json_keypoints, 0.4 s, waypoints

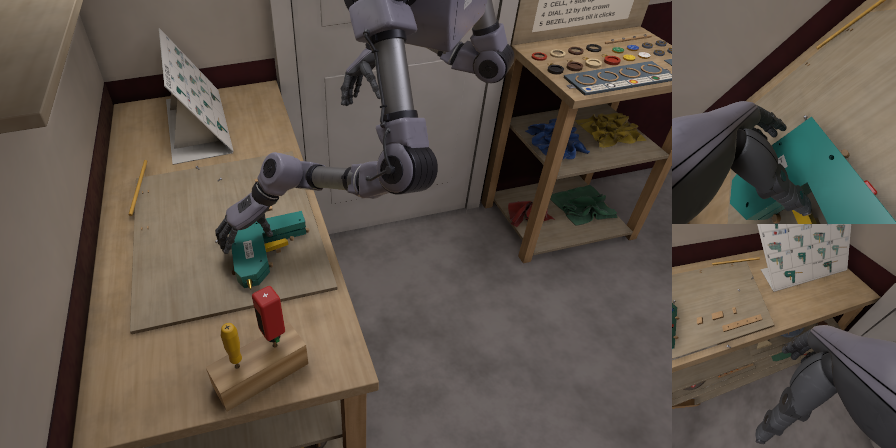R 222 -64 1049, -37 44 -82, 92 6 -39, 96, tips 15 -12 123, 26 105 124, 5 106 125, -16 106 122, -40 102 103. L 266 467 924, 1 0 -100, -73 -68 0, 96, tips 15 9 124, 26 -102 125, 5 -102 125, -16 -103 121, -39 -99 105. Base. Camera -431 1170 1846, 39 -62 -68, -87 -50 -4
{"right": {"points": [266.5, -116.6, 1147.7, 168.6, -67.7, 1071.6, 275.5, -61.1, 1026.8], "thumb": [15.0, -12.0, 123.1], "index": [25.9, 105.4, 124.4], "middle": [5.0, 106.3, 125.3], "ring": [-16.1, 106.2, 121.7], "little": [-39.7, 102.0, 103.2]}, "left": {"points": [265.7, 466.8, 1043.8, 223.8, 427.6, 923.5, 308.9, 506.4, 924.1], "thumb": [15.1, 9.2, 123.8], "index": [25.6, -102.1, 125.3], "middle": [5.0, -102.5, 125.0], "ring": [-15.8, -102.8, 121.2], "little": [-39.1, -99.3, 104.7]}, "base": [0.0, 0.0, 0.000]}

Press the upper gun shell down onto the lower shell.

{"right": {"points": [266.5, -116.4, 1147.6, 168.6, -67.6, 1071.5, 275.4, -60.9, 1026.8]}, "left": {"points": [265.5, 466.6, 1059.8, 223.8, 427.7, 939.3, 309.0, 506.4, 940.3], "thumb": [15.1, 9.1, 123.9], "index": [25.7, -102.2, 125.2], "middle": [5.0, -102.7, 124.9], "ring": [-16.1, -103.4, 121.1], "little": [-39.6, -99.3, 104.9]}}
